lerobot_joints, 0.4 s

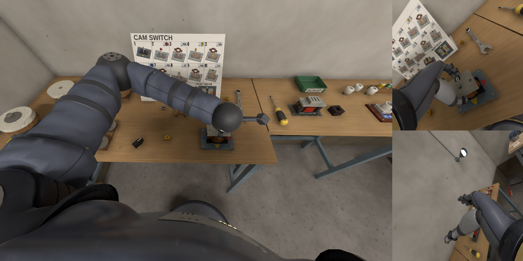R joints -34 58 94 141 70 -67 116, 358 -444 1327, 90 43 -4, 43 -90 0, 96, tips 15 -12 123, 21 106 124, 4 106 125, -13 107 122, -28 104 102. L joints 87 16 -99 119 49 -100 115, 448 5 939, 0 1 -100, -97 -22 0, 58, tips 15 -9 125, 24 -82 126, 6 -82 126, -10 -42 56, -22 -42 51. Torso joints 694. Head 14 56. Camera 119 17 1393, 54 13 -83, 24 -97 0
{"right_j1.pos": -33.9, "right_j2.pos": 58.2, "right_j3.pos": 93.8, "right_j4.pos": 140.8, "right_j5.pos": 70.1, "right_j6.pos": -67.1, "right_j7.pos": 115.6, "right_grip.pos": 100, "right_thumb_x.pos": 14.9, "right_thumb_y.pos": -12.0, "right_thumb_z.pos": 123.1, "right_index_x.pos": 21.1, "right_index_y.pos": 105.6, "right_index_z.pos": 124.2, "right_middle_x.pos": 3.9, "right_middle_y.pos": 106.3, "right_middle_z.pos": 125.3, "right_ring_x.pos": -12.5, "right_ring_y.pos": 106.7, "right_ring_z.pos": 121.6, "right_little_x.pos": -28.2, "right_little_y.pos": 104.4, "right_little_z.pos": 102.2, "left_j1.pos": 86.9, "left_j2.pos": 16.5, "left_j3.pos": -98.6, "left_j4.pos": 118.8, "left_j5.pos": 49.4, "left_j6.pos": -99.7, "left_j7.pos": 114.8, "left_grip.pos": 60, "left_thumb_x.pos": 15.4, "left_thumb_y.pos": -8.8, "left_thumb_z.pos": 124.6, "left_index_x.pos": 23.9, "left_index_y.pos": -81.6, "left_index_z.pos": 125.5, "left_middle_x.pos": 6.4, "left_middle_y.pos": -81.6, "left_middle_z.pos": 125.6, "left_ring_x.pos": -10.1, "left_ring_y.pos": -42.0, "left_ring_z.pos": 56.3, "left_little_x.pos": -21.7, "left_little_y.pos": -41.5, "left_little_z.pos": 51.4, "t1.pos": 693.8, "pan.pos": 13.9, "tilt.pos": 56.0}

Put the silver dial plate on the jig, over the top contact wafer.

{"right_j1.pos": -33.9, "right_j2.pos": 58.2, "right_j3.pos": 93.8, "right_j4.pos": 140.8, "right_j5.pos": 70.1, "right_j6.pos": -67.1, "right_j7.pos": 115.5, "right_grip.pos": 100, "right_thumb_x.pos": 14.9, "right_thumb_y.pos": -12.0, "right_thumb_z.pos": 123.1, "right_index_x.pos": 21.1, "right_index_y.pos": 105.6, "right_index_z.pos": 124.2, "right_middle_x.pos": 3.9, "right_middle_y.pos": 106.3, "right_middle_z.pos": 125.3, "right_ring_x.pos": -12.6, "right_ring_y.pos": 106.7, "right_ring_z.pos": 121.6, "right_little_x.pos": -28.2, "right_little_y.pos": 104.3, "right_little_z.pos": 102.2, "left_j1.pos": 86.4, "left_j2.pos": 16.3, "left_j3.pos": -99.4, "left_j4.pos": 118.6, "left_j5.pos": 48.3, "left_j6.pos": -99.6, "left_j7.pos": 115.2, "left_grip.pos": 45, "left_thumb_x.pos": 15.6, "left_thumb_y.pos": -19.0, "left_thumb_z.pos": 124.5, "left_index_x.pos": 23.4, "left_index_y.pos": -77.0, "left_index_z.pos": 125.4, "left_middle_x.pos": 6.3, "left_middle_y.pos": -76.4, "left_middle_z.pos": 124.9, "left_ring_x.pos": -10.6, "left_ring_y.pos": -41.6, "left_ring_z.pos": 56.7, "left_little_x.pos": -21.0, "left_little_y.pos": -40.7, "left_little_z.pos": 52.2, "t1.pos": 693.8, "pan.pos": 13.8, "tilt.pos": 56.0}
